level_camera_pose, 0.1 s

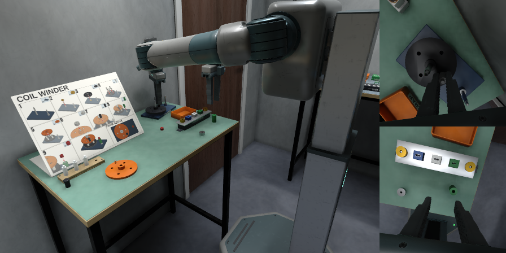R 97 388 1109, 0 100 0, 59 0 81, 48. L -182 455 1292, 0 100 0, -43 0 90, 12. Base. Camera 514, -1 43 90, 100 3 0
R524597527500600500559500581048 L455614573500600500457500590012 B500500500

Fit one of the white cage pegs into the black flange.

L454614573500600500457500590000
